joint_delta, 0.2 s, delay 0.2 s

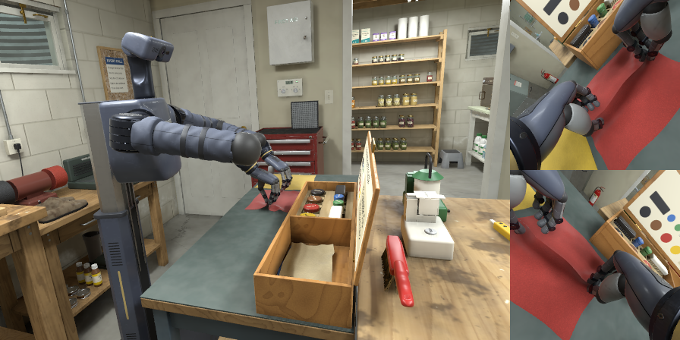R joints 80 12 -104 110 -141 92 -70, 463 30 16, 2 -1 -100, 99 -11 3, 0, tips 15 34 124, 21 46 124, 5 49 125, -13 47 122, -27 49 109. L joints 61 59 -78 114 57 -48 24, 508 183 18, 2 -1 -100, -80 60 -2, 23, tips 15 -27 124, 21 -66 125, 4 -66 125, -12 -66 121, -27 -68 109. Torso joints 714. Base. Camera 431 -1129 432, -2 97 -25, 100 0 -7

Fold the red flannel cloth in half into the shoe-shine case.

Rt504536483i497482491m500490495r500500500l500500501 L487496496494485511503499t500500500i500500500m500500500r500500500l500500500 B500500500
